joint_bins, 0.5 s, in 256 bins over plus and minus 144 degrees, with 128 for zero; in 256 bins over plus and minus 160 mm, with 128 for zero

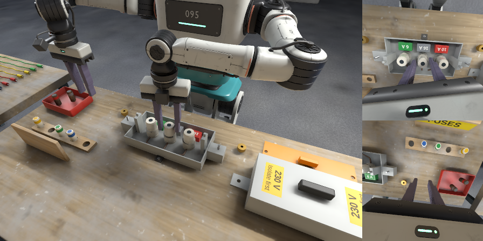R joints 108 56 -99 107 -78 93 -132, 436 -269 128, 0 0 -100, 4 -100 0, 36. L joints 89 22 -85 101 -90 95 94, 423 48 73, 0 0 -100, -26 97 0, 44. Torso joints 336. Base. Camera 807 294 521, -65 -34 -68, -45 89 -2

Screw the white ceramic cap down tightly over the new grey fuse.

128 128 128 128 128 128 128 72 128 128 128 128 128 128 122 0 128 128 128 128
